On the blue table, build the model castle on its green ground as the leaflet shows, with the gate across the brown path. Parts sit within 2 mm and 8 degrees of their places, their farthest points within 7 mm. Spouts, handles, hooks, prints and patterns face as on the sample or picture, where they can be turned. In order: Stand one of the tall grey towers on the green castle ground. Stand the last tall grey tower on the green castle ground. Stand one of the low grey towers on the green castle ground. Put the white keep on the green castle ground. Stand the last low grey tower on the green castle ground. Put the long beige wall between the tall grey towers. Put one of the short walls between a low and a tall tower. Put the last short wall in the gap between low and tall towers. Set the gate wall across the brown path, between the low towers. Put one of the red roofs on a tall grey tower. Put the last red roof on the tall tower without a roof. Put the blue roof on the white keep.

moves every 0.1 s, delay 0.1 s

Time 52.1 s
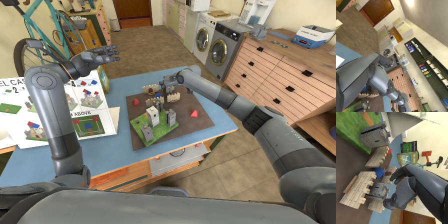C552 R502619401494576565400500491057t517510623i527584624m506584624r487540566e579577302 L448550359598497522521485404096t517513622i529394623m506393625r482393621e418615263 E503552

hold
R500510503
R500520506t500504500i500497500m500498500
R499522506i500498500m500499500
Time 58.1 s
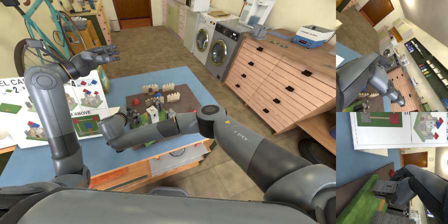C552 R454626341548576544435497576033t515522623i526571625m506571624r486543557e536577303 L448550359598497522521485403096t517513622i529394623m506393625r482393621e418615263 E503552

hold
R501505500t503518496i499492498m500493498
R501502500t501506499i500497499m500497499
R501502500t500499500i500501500m500501500
R500502500t500498500i500501500
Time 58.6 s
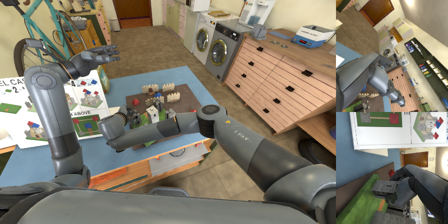C552 R454626341548576543435497576035t515521623i526572624m506572624r486543557e537577302 L448550359598497522521485404096t517513622i529394623m506393625r482393621e418615263 E503552

Rt500498500i500502500m500502500
R501501500t500498500i500502500m500502500
Rt500495500i501506500m500506500r500499501
R499497500t501492500i501508500m500508500r500499505
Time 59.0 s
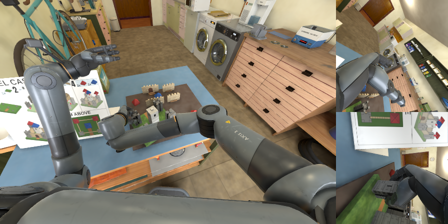C552 R454626341548576543435498576041t515518623i526575625m506575624r486543557e537577302 L448550359598497522521485404096t517513622i529394623m506393625r482393621e418615263 E503552

R496487497t501494500
R494475496500500501500t502506500i500495500m500496500r500498509e496485505
R495464498499502502500t501514500i499488500m500489500e497479507
R499460505498504504500
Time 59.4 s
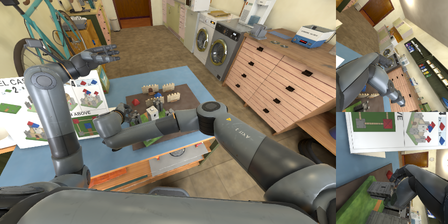C552 R452616340547577542436497577041t517518623i526575625m506576624r487540565e536572304 L448550359598497522521485404096t517513622i529394623m506393625r482393621e418615263 E503552

R510468521496505506500t500501500i500499500m500501500
R521480536495507508500t501506499i500497500m500498500r500500499
R527489543495508509500t500500501r500499500
R528495543495508509500t500503500i500495500r500500501
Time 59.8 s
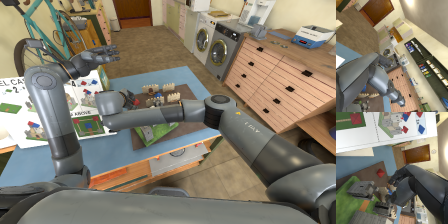C552 R459606353542585532444496583028t517526623i526569625m506572624r487540566e543570307 L448550359598497522521485404096t517513622i529394623m506393625r482393621e418615263 E503552

R528499542495508509500m500496500r500500501
R528503542495508509500t500506499i500497500r500501499e519498503
R527509540495507509500t501514496i499494498m500494498r500500497e516500502
R525514538495507509500t500501500i500499500m500500501r500500499
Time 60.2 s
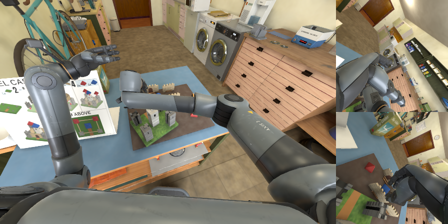C552 R471608371533592520455497589019t517531623i525565624m506567624r487540566e551570308 L448550359598497522521485404096t517513622i529394623m506393625r482393621e418615263 E503552

R521524531495508509500t500496501i500502500m500500501r500500501
R515528522495508509500
R508527511496506508500
R503521504497505506500
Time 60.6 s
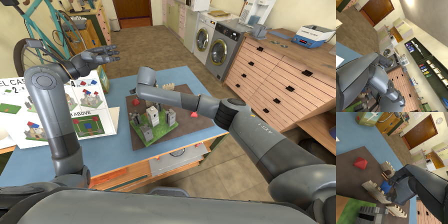C552 R477619381522597509465499594023t517527624i525567624m506567625r487540567e553575306 L448550359598497522521485404096t517513622i529394623m506393625r482393621e418615263 E503552

R500511501
hold
hold
R501501499
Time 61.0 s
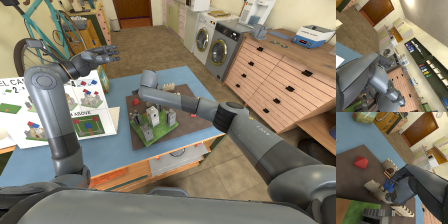C552 R477622381520598507468499595024t517527624i525567624m506567625r487540567e552576305 L448550359598497522521485404096t517513622i529394623m506393625r482393621e418615263 E503552

R501507499
R500514500t500503500i500498500m500497500
R500517500i500500501m500499499
R500516500t500507499i500498500m500497499r500500498
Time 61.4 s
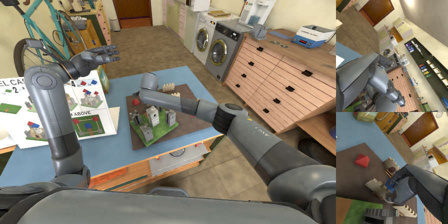C552 R477627381520598507468499595021t517529624i525566625m506566625r487540567e552578305 L448550359598497522521485404096t517513622i529394623m506393625r482393621e418615263 E503552

R500512500t500504500i500496500m500495500r500499500
R500507499t500504500i499494500m500496501r500499500
R500503499t500503500m500496500r500500501
R500501500t500503500i500495500m500495500
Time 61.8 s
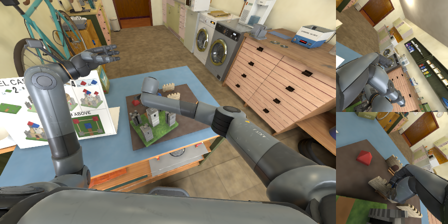C552 R477631381520598507467499595011t517534623i525561625m506561625r487540566e551580304 L448550359598497522521485404096t517513622i529394623m506393625r482393621e418615263 E503552

Rt500504500i499494500m500495500
Ri499494500m500495500
Rt500499500i499494500m500499500
Rt500503499i500498499m500498499
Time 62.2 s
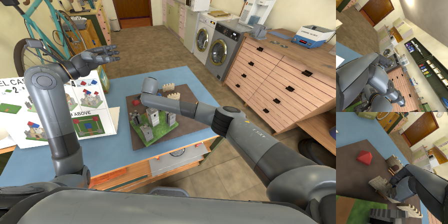C552 R477631381520598508467499595006t517535624i524556626m506557625r487540567e551580304 L448550359598497522521485404096t517513622i529394623m506393625r482393621e418615263 E503552

R500499500t501509497i500497498m500497498r500500498
R500491500t501515495i500495497m500494497r500500497
R500480499500499501500e506492504
R501468498500497500500i499493498r500500497e510486506
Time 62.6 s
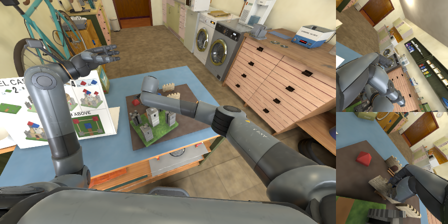C552 R477627381519598508467499594003t517537623i524557625m506556624r487540564e553578304 L448550359598497522521485404096t517513622i529394623m506393625r482393621e418615263 E503552

R502459497500495500500r500500497e511484507
R502452493500494500500t502512496e513483507
R502450488500494500500r500500497
R503452482500495500500
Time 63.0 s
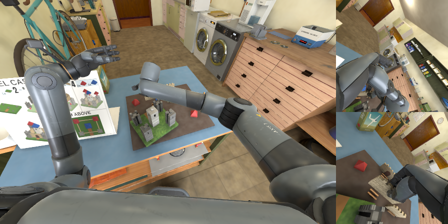C552 R478607378519598510459499591003t517537623i524556625m506556624r487540561e558571307 L448550359598497522521485404096t517513622i529394623m506393625r482393621e418615263 E503552

R505455475500495500500
R507463465499494499500r500501497
R509473457499494499500
R510484452499495500500e523504495
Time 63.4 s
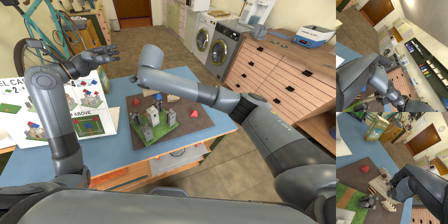C552 R481591364518598512451498587003t517537623i524556625m506556624r487541558e567569307 L448550359598497522521485403096t517513622i529394623m506393625r482393621e418615263 E503552

R510494450499495500500e522505494
R510501449499495499500r500501499
R510505449499494499500
R509511452499494500500
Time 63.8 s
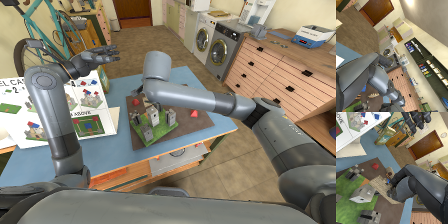C552 R485590342517598513444498583003t517537623i524556625m506556624r487542557e576573304 L448550359598497522521485403096t517513622i529394623m506393625r482393621e418615263 E503552

R508517458499495500500
R505521472499496499500
R502521486499496499500
R500513495
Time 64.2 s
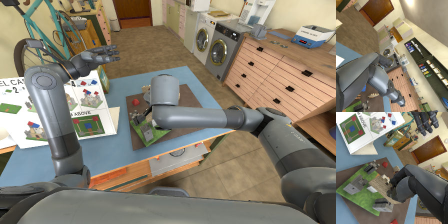C552 R488598329516598514438499579003t517537623i524556625m506556624r486542556e582579300 L448550359598497522521485403096t517513622i529394623m506393625r482393621e418615263 E503552

hold
hold
R500500500
R501500500500499501500
